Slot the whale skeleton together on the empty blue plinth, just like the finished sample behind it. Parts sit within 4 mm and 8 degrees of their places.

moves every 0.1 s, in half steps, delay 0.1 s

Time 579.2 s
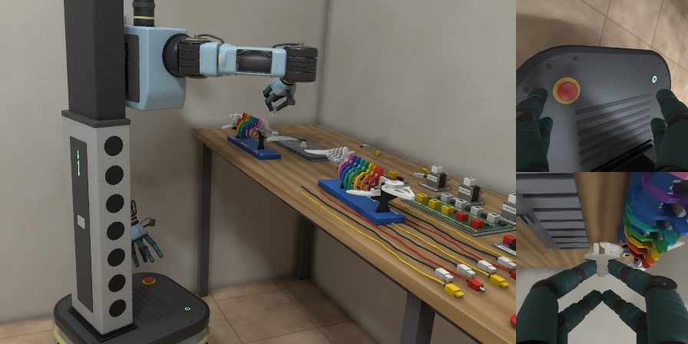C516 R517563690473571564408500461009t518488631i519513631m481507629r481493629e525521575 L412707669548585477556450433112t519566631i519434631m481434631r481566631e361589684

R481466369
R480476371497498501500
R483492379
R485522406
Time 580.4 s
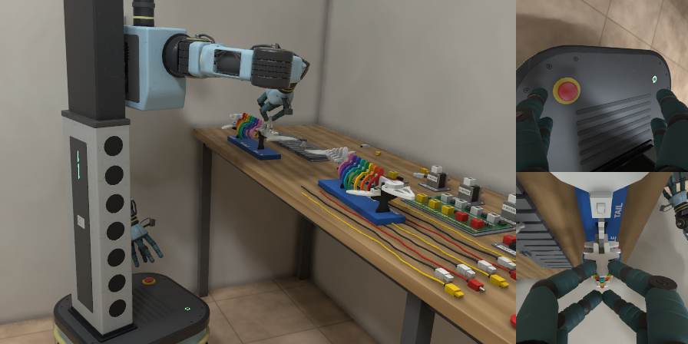C516 R513567657472572563408500460009t518488631i519513631m481507629r481493629e509523548 L412707669548585477556450433112t519566631i519434631m481434631r481566631e361589684

R499504502499502502500
R500508504500502504500
R500512504500502504500
R498512503
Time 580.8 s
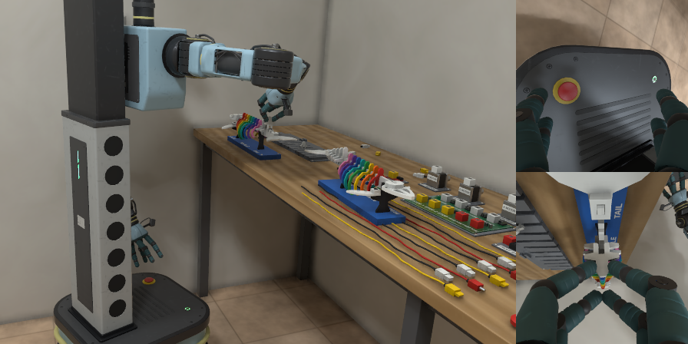C516 R513568657471572563408498460009t518488631i519513631m481507629r481493629e509523549 L412707669548585477556450433112t519566631i519434631m481434631r481566631e361589684

R499512502
R497512501
R498512499
R498514499
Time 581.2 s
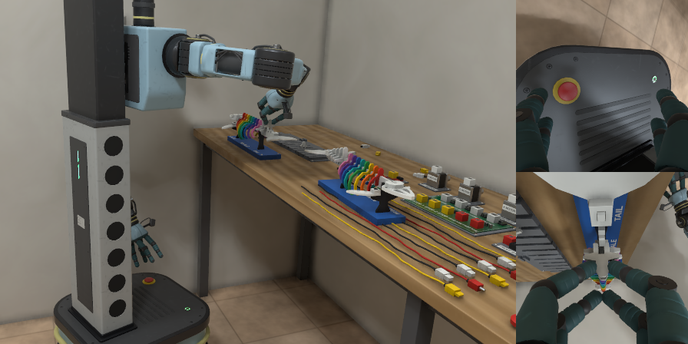C516 R513570658471572563408497461009t518488631i519513631m481507629r481493629e510523549 L412707669548585477556450433112t519566631i519434631m481434631r481566631e361589684

R498514499
R497514501
R497512501500500500500
R499512502
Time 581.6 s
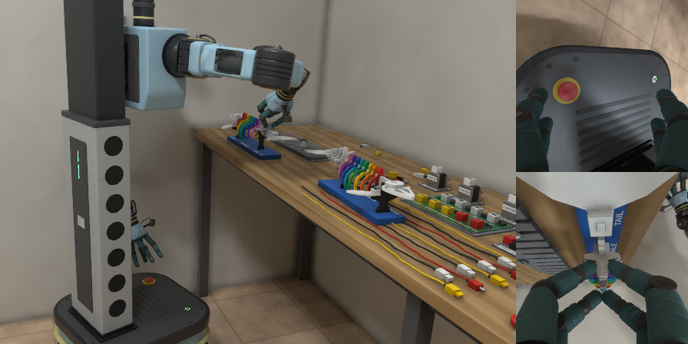C516 R513573658471572563408497461009t518488631i519513631m481507629r481493629e510523550 L412707669548585477556450433112t519566631i519434631m481434631r481566631e361589684

R500510500
hold
hold
hold
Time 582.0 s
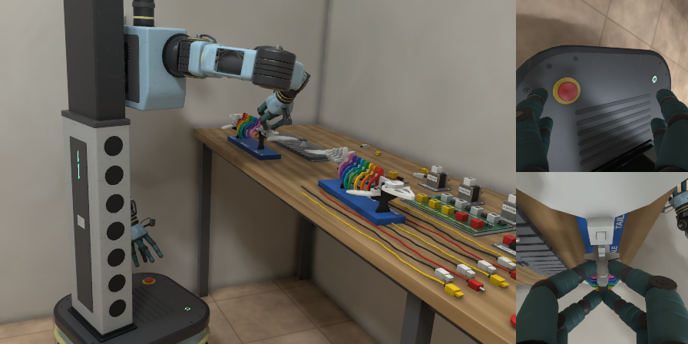C516 R513574658471572563408497461009t518488631i519513631m481507629r481493629e510523550 L412707669548585477556450433112t519566631i519434631m481434631r481566631e361589684

Rt500503499i500496499
R497498501t500501500i500498500r500501500
Rt500499500i500501500m500501500r500499500
Rt500497500i500503500m500504500r500497500
Rt500495499i500505499m500506500r500494500
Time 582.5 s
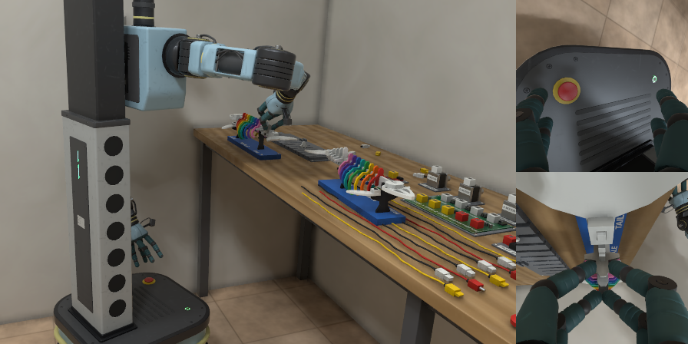C516 R513574658471572563408497461011t518487631i519514631m481508629r481492629e510523550 L412707669548585477556450433112t519566631i519434631m481434631r481566631e361589684

Rt500487500i500513500m500515502r500485502
Rt500489500i500510500m500514502r500486502
Rm500512501r500488501
Rm500507501r500493501
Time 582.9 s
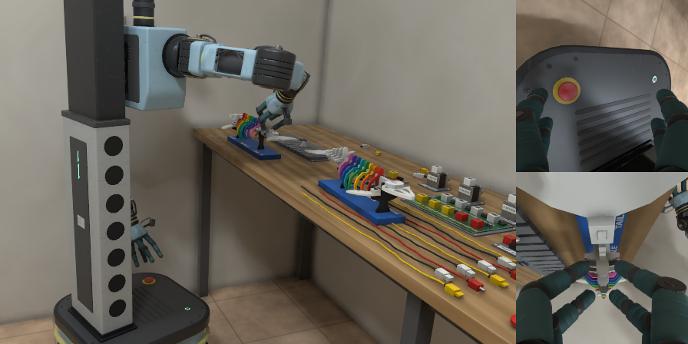C516 R513574658471572563408497461030t518477631i519523631m481518630r481482630e510523550 L412707669548585477556450433112t519566631i519434631m481434631r481566631e361589684

hold
R498496499
R498488499m500501500
R497476501
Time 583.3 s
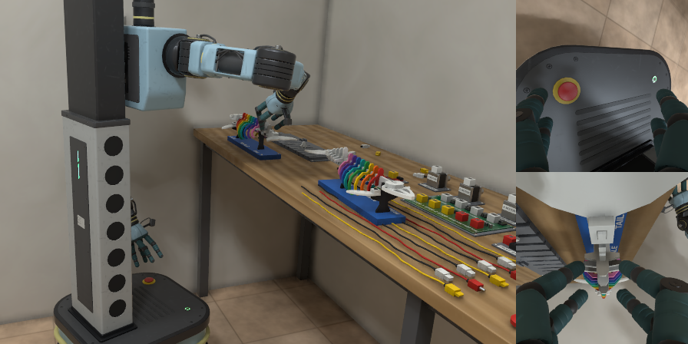C516 R513574657471572563408497461035t518474631i519526631m481525631r481475631e510523550 L412707669548585477556450433112t519566631i519434631m481434631r481566631e361589684

R503454506
R513438514
R535452535
R558482555
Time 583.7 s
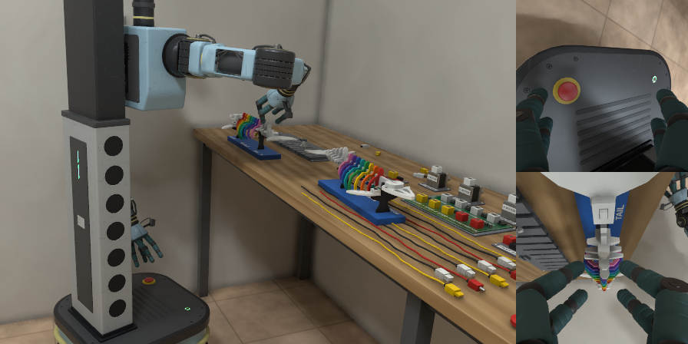C516 R514568658471572563408497461035t518474631i519526631m481525631r481475631e510523550 L412707669548585477556450433112t519566631i519434631m481434631r481566631e361589684

R575518569503500499500
R580538574e554504578
R580550574504500498500e549504582
R578554573
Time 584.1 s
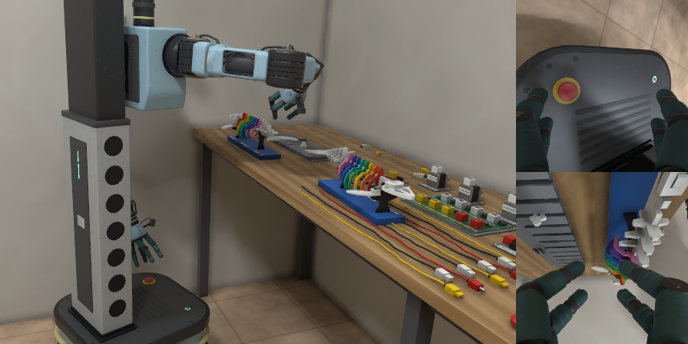C516 R527569670470571564408497460035t518474631i519526631m481525631r481475631e521524565 L412707669548585477556451433112t519566631i519434631m481434631r481566631e361588684

R577554570
R574556568502502497500
R562554557
R545554542502502497500
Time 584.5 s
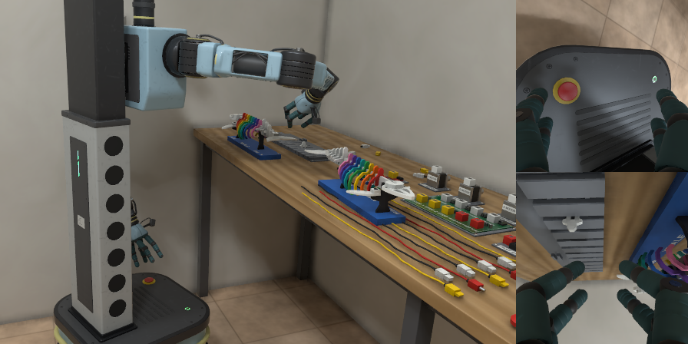C516 R540578682470571564409498459035t518474631i519526631m481525631r481475631e526527580 L412707669548585477556450433112t519566631i519434631m481434631r481566631e361589684

R525544524
R511534509
hold
R498508499
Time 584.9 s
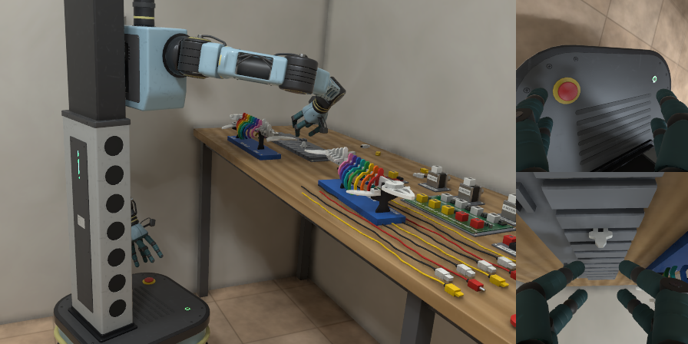C516 R545585686471570565408499460035t518474631i519526631m481525631r481475631e527529584 L412707669548585477556450433112t519566631i519434631m481434631r481566631e361589684

hold
hold
hold
R498512499t500505500i500494500m500494500r500506500
R497524498t500511500i500488500m500488500r500512500
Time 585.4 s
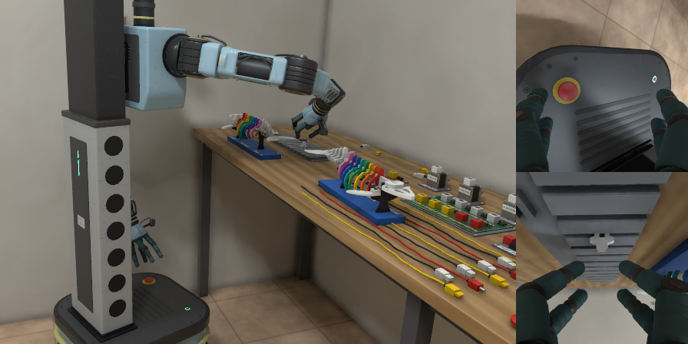C516 R545586686471570565408499460035t518474631i519526631m481525631r481475631e527530584 L412707669548585477556450433112t519566631i519434631m481434631r481566631e361589684

R497534498501498498500t500511500m500488500r500512500
R498532499t500511500i500489500m500489500r500508500
R498524499t500503499i500495498m500495498r500506498
Rt500503500i500496500m500496500r500504500
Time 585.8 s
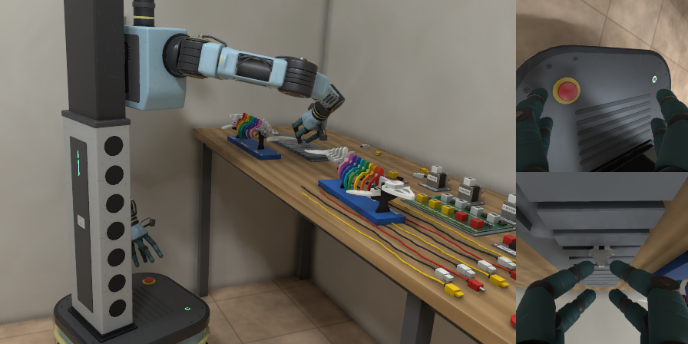C516 R545591686471570565409500459011t518487631i519514631m481513631r481486631e527532585 L412707669548585477556450433112t519566631i519434631m481434631r481566631e361589684

Ri500497499m500497499r500504499
Rt500504499i500495499m500495499r500505499
Rt500505498i500493498m500495498r500505498
Rm500495498r500505498
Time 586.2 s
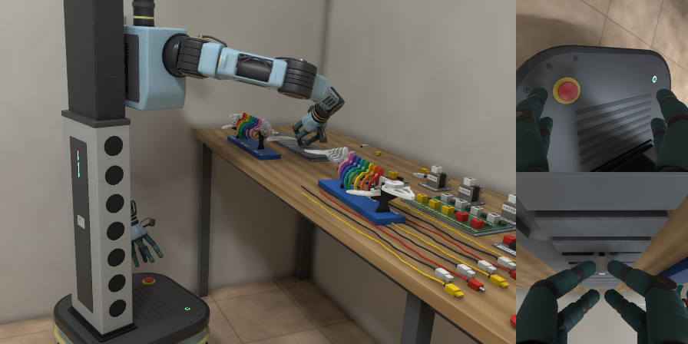C516 R545592686471570565409500459010t518487631i519513631m481510630r481490630e527532585 L412707669548585477556450433112t519566631i519434631m481434631r481566631e361589684

hold
Rr500502499
hold
R498500499
R498490499
R498478499
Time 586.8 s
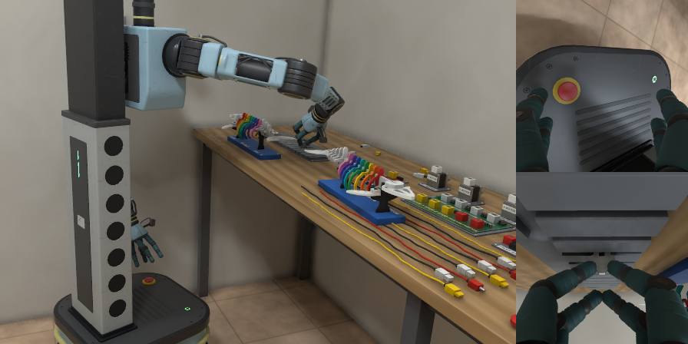C516 R545592686471570565409500459009t518487630i519513631m481507629r481493629e527532585 L412707669548585477556450433112t519566631i519434631m481434631r481566631e361589684

R495452497t500503499i500494498m500499500r500501500
R487428490498500499500i500495498m500500501r500500501
R472414472
R455414451m500499500
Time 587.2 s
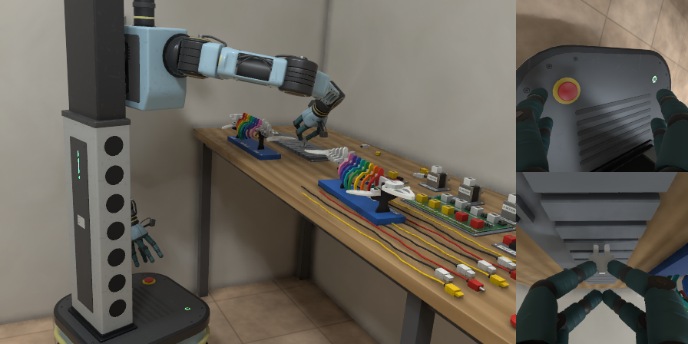C516 R544586686471571565409500460010t518487630i519513631m481507630r481493630e527530583 L412707669548585477556450433112t519566631i519434631m481434631r481566631e361589684

R438428432m500499499r500501499
R426444420497498501500
R420456414
R418460411i500493498m500498499r500502499
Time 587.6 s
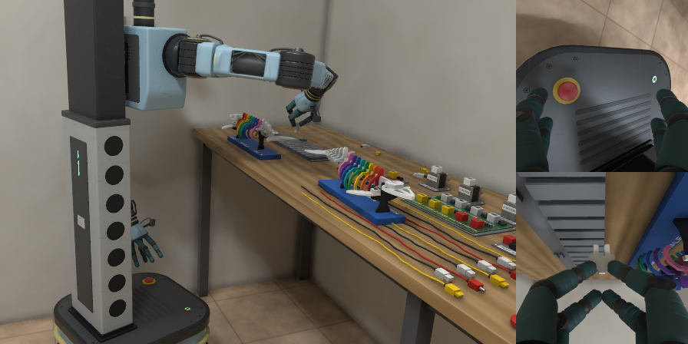C516 R534572674472572564408501460010t518487630i519513631m481507630r481493630e521524566 L412707669548585477556450433112t519566631i519434631m481434631r481566631e361589684

R420462412497498501500t500504499
R422466415
R429478427
R442490441
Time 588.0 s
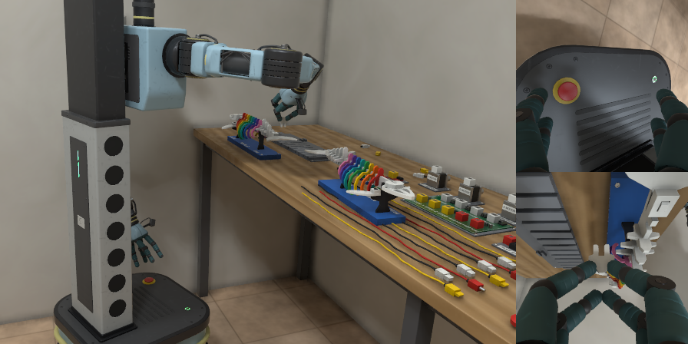C516 R521566659473572563408501460009t518487631i519513631m481507629r481493629e511523550 L412707669548585477556450433112t519566631i519434631m481434631r481566631e361589684

R462506462
R481516482
Rt500503499m500499500r500501500
R498508499498498499500i500495498
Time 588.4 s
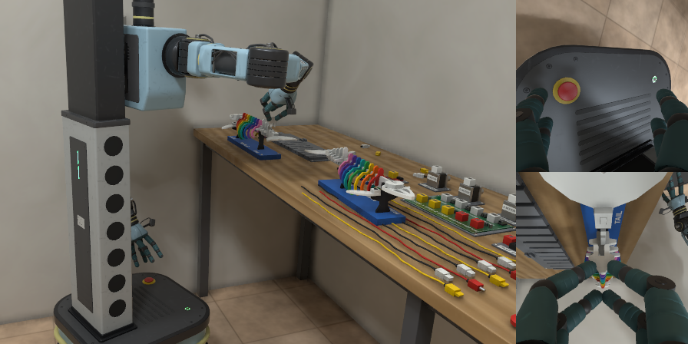C516 R515567653472572563409500459009t518487631i519513631m481507629r481493629e506522546 L412707669548585477556450433112t519566631i519434631m481434631r481566631e361589684

hold
hold
R497500501
R497500501502500501500
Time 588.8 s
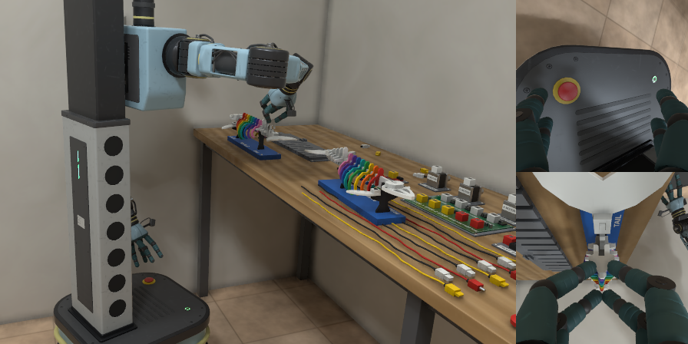C516 R515567653472573563409500459010t518487631i519513631m481507630r481493630e506522546 L412707669548585477556450433112t519566631i519434631m481434631r481566631e361589684

R497504501504500505500
R498508499505502507500
R500512500505502507500
R500512500
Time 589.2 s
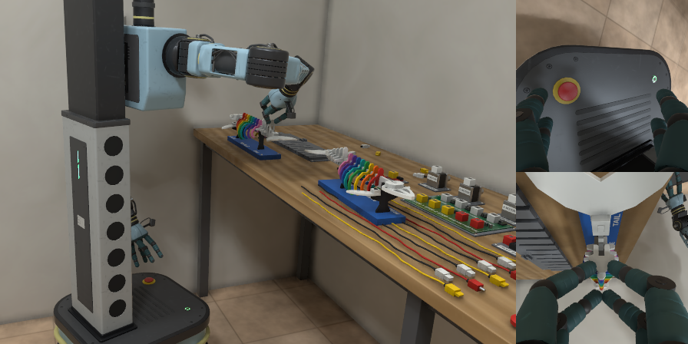C516 R515569653470570564409498459010t518487631i519513631m481507630r481493630e506523546 L412707669548585477556450433112t519566631i519434631m481434631r481566631e361589684

R497512501
R497514501
R497514501
R498514499
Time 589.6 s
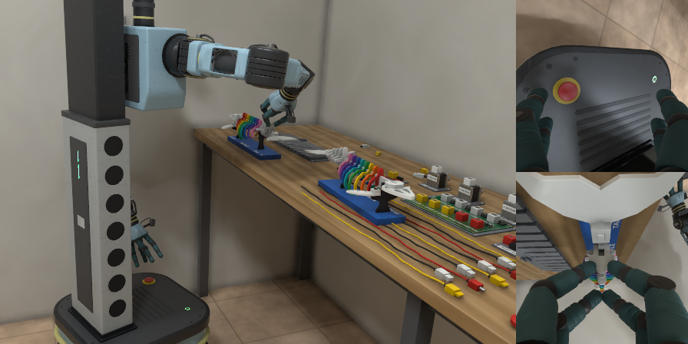C516 R515571653469570565409498459010t518487631i519513631m481507630r481493630e506523546 L412707669548585477556450433112t519566631i519434631m481434631r481566631e361589684

R498512499
R498512499
R499512502
R499512502
